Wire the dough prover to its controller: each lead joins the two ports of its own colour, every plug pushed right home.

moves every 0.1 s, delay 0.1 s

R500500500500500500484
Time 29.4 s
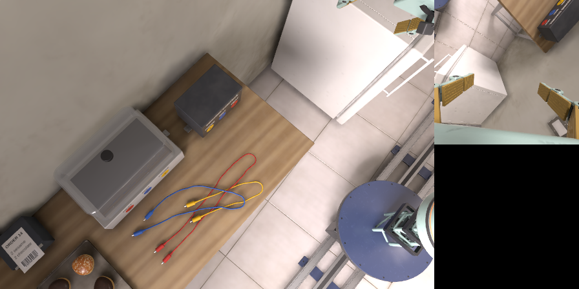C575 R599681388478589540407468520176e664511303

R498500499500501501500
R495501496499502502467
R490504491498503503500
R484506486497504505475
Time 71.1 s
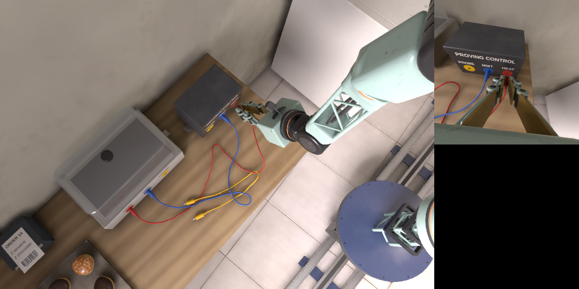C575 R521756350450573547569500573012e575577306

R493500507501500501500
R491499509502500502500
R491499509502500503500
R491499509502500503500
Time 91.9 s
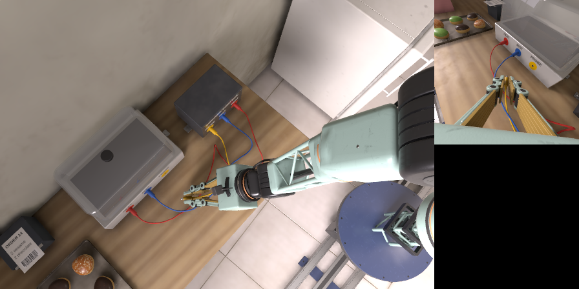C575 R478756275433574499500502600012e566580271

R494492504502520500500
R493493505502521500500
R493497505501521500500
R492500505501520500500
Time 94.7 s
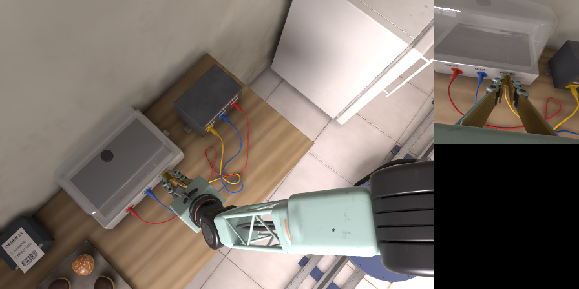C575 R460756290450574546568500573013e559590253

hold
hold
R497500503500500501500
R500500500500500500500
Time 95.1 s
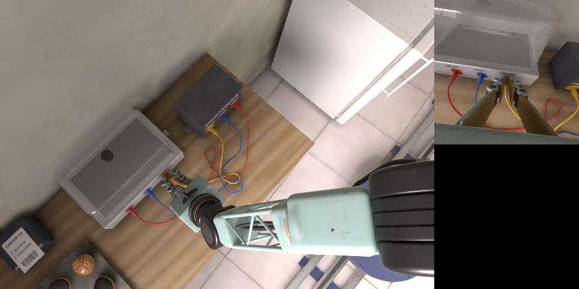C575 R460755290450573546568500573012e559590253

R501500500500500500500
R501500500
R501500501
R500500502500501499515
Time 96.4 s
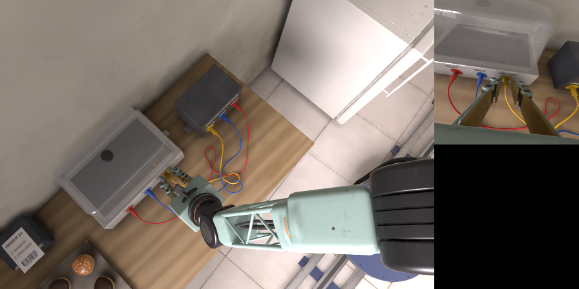C575 R460755290451574546568500573028e560588253

R514480486500500500507
R520474481
R524470477500501499515
R528468474
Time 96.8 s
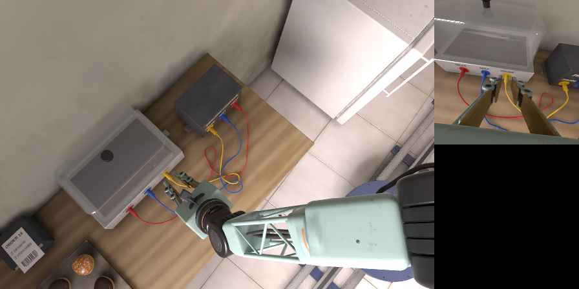C575 R466747285450573546568501574033e565581249

R529468472500500499507
R528469474
R527470475501501499506
R523475478
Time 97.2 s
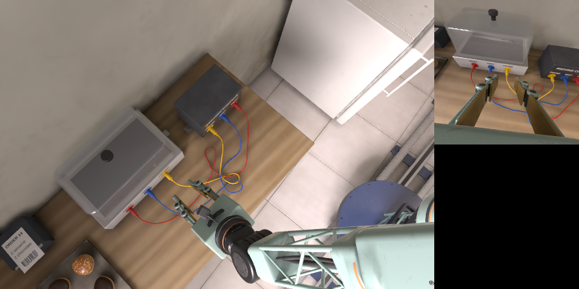C575 R478733274449573545567501574050e575566242

R519481482500501498508
R513488489
R508492493500501499500
R503497496
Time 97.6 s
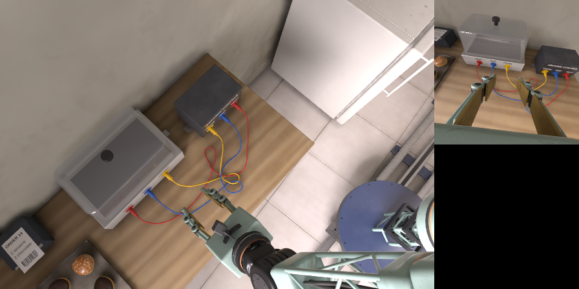C575 R487723266450573546568501574064e583556236

R501499499
hold
hold
hold
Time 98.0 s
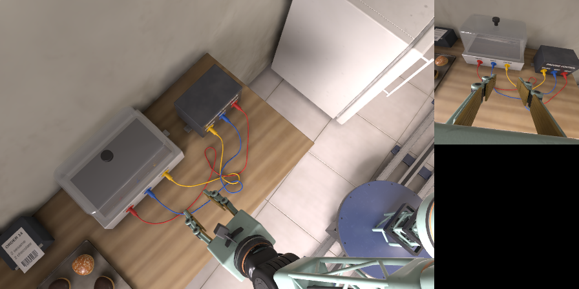C575 R487723265450574546568500573064e583556236

hold
hold
hold
hold
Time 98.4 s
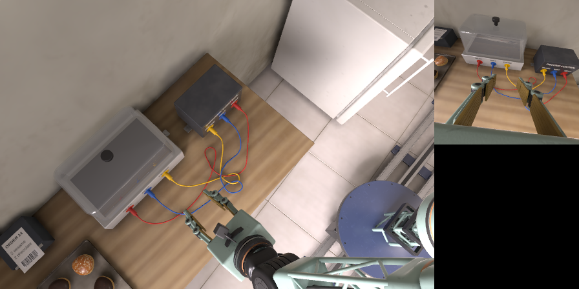C575 R487723265451574546568500573064e583556235

hold
hold
hold
hold
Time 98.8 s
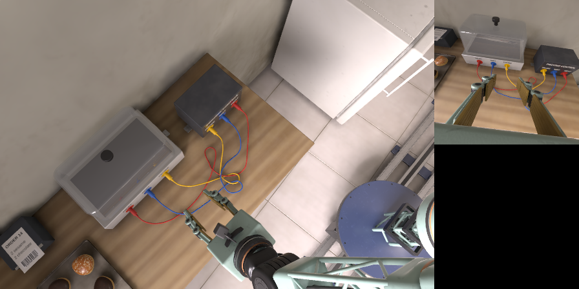C575 R487723265451574546568500573064e583556235

done
